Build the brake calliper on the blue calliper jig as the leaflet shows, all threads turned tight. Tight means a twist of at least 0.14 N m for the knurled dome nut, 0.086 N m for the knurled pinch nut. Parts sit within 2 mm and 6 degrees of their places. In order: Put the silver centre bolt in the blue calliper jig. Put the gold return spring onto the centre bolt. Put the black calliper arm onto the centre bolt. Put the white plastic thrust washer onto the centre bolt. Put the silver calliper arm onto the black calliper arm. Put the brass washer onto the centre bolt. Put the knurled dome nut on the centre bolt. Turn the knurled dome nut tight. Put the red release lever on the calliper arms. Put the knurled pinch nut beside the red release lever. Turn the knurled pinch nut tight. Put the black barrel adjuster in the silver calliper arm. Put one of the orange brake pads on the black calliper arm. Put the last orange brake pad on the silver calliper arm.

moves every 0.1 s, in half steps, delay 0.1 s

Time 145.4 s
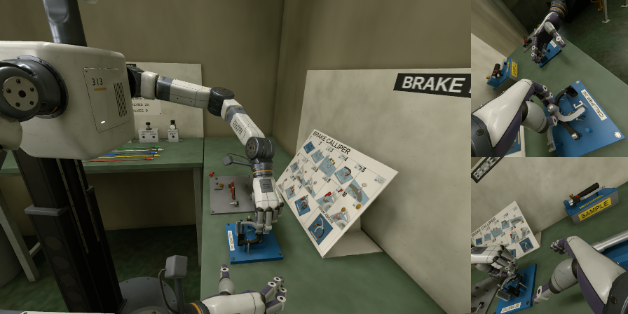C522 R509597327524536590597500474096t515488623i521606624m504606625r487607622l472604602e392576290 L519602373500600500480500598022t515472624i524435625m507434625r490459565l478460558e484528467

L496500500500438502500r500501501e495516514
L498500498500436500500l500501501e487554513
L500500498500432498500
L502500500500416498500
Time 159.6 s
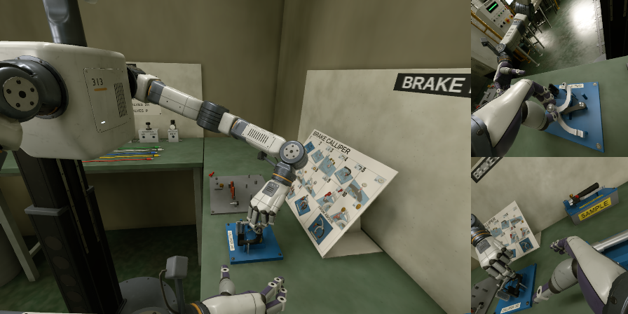C522 R509597327524536590597500474096t515488623i521606624m504606625r487607622l472604602e392576290 L519602372500600499574501567010t518465624i525439625m506441625r490458556l478458551e479537435

L498500502502500498500t495487495i498507497
Lt497494498i499503499m500502499
Lt500501500i500499500m500499500r500501500
Lt500502500i500497500m500497500
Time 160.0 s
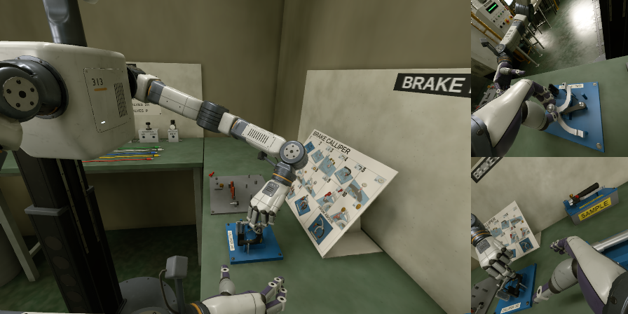C522 R509597327524536590597500474096t515488623i521606624m504606625r487607622l472604602e392576290 L519602372500600499574501567011t518466624i524439625m506441625r490457556l478458551e479537435

Lt500503500i500497500m500496500
hold
hold
L502502500500478500500
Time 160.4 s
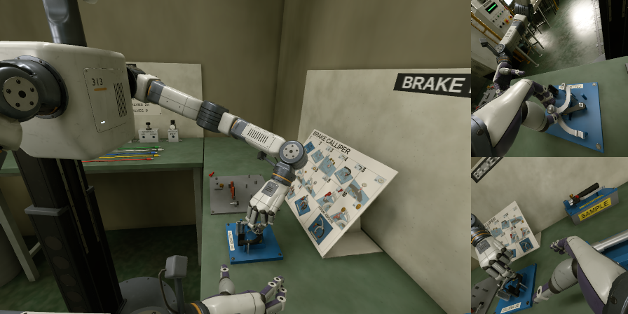C522 R509597327524536590597500474096t515488623i521606624m504606625r487607622l472604602e392576290 L519602372500600500574500567018t518469624i524435625m506437625r490458556l478458551e479537436

L502502500500450500500e513514587
L502500504500428500500m500499500
L500498504500414500500
L498498502498408500500t499501500r500501502l500501502
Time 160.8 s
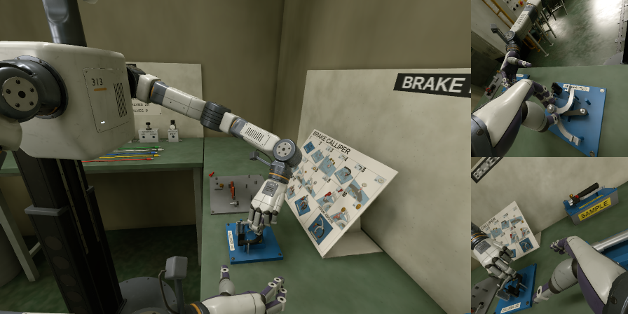C522 R509597327524536590597500474096t515488623i521606624m504606625r487607622l472604602e392576290 L519602373500600501553499585019t518469624i524435625m506437625r490458556l478458551e481539449

L496500500498410500500m500499500r500500503l501502502
L498500498498416500500r500500503l501502502e502480566
L498500498500420500500r500500502l500500502e501478546
L498498500500424500500l500500501e492506532
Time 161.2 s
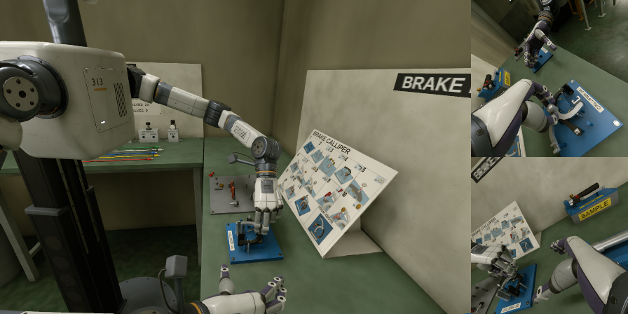C522 R509597327524536590597500474096t515488623i521606624m504606625r487607622l472604602e392576290 L519602373500600501495499600020t517470624i524435625m506435625r490459559l479460553e481539466

L496500500498434500500t499501500r500500502l500500502e483536521
L500500500498460500500l501501502
Lm501500500r500500502l501501502
L502498498r500500502l500500502
